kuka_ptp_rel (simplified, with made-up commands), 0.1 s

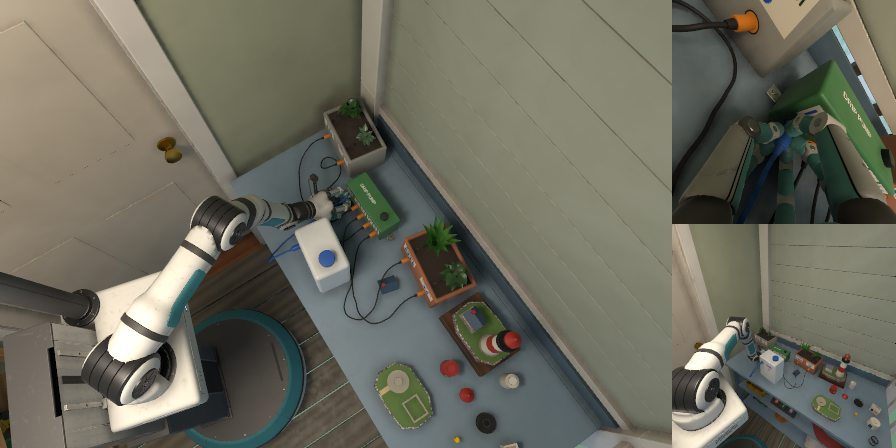R joints -41 81 80 38 -41 80, 663 391 30, 82 18 -54, 18 -98 -5, 11, tips 0 -14 145, 15 -6 143, 7 11 145, -5 12 144, -15 -4 143. Torso joints 874. Base. Camera 507 -165 1474, 7 32 -95, 95 -32 -4

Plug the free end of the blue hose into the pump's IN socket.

GRIP(15.4)
